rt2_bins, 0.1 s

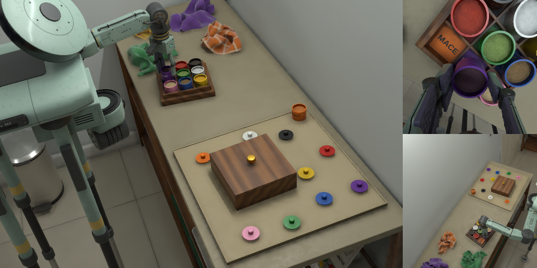R 520 405 98, 0 0 -100, 59 -81 0, 50. Base. Camera 214 -1371 1290, 17 74 -65, 94 -32 -12

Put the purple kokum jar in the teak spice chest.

0 128 128 121 128 128 128 168 128 128 128
